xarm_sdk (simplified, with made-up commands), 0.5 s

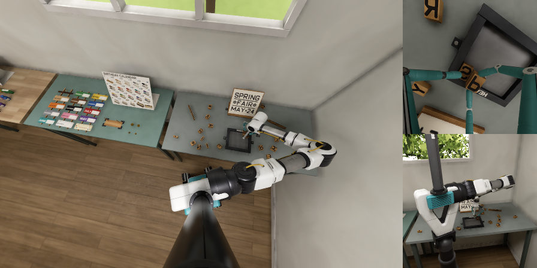R 349 -494 32, 0 2 -100, 40 91 2, 43, tips 0 -27 172, 25 13 173, -25 13 173. Base. Camera 30 -26 1125, 35 -8 -93, -24 -97 -1
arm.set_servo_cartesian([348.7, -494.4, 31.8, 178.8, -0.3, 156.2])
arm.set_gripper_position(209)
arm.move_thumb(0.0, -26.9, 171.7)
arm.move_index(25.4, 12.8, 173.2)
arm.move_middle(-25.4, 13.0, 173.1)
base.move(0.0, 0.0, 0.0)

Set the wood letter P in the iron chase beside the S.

arm.set_servo_cartesian([349.1, -492.3, 23.9, 179.2, 0.2, 156.7])
arm.set_gripper_position(137)
arm.move_thumb(0.0, -26.7, 171.6)
arm.move_index(21.5, 12.7, 171.8)
arm.move_middle(-21.1, 12.8, 171.6)
